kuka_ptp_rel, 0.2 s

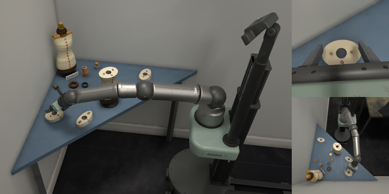R joints -15 74 -20 34 -14 39 51, 901 50 75, 63 -32 -71, -45 -89 0, 81. Torso joints 393. Base. Camera 352 1249 1364, 3 -72 -69, -99 -9 6

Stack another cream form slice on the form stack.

PTP_REL {A1 0.01, A2 1.96, A3 -0.43, A4 -0.54, A5 -0.08, A6 -1.19, A7 1.04}
